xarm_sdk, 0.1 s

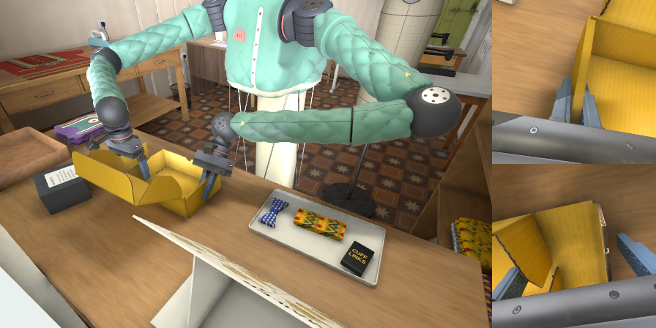R 756 12 878, -1 6 -100, 19 -98 -6, 110. L 689 279 885, 64 11 -76, 18 -98 1, 9. Base. Camera 1024 727 1390, -62 -52 -59, -65 76 0
right.set_servo_cartesian([755.7, 11.9, 877.8, -176.7, -0.3, 10.8])
right.set_gripper_position(850)
left.set_servo_cartesian([688.6, 278.9, 884.6, 179.6, -40.3, 10.8])
left.set_gripper_position(70)
base.move(0.0, 0.0, 0.0)

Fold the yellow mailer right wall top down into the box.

right.set_servo_cartesian([755.3, 22.1, 866.5, -175.9, -0.1, 11.4])
left.set_servo_cartesian([688.6, 279.5, 875.1, 179.4, -41.6, 11.2])
left.set_gripper_position(0)
base.move(-0.1, -0.1, 0.0)
